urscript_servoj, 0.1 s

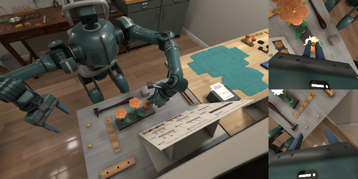R joints 147 86 -120 116 -72 92 -8, 378 -360 192, 27 23 -94, 65 -76 0, 74. L joints 100 11 -101 54 -47 96 -103, 504 25 112, -42 -29 -86, -56 83 -1, 15. Torso joints 287. Base. Camera 749 -252 694, -49 36 -79, 62 78 -2
servoj([2.5594, 1.5089, -2.0902, 2.0289, -1.2503, 1.6043, -0.1333]) # right
rq_move(83) # right
servoj([1.7478, 0.1963, -1.7589, 0.9429, -0.8197, 1.6737, -1.8013]) # left
rq_move(220) # left
set_torso([0.287])
set_base([0.000, 0.000, 0.0000])

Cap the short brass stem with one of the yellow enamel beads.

servoj([1.7407, 0.1976, -1.7609, 0.9444, -0.8243, 1.6671, -1.8048]) # left
rq_move(255) # left
set_base([0.000, 0.000, -0.0001])
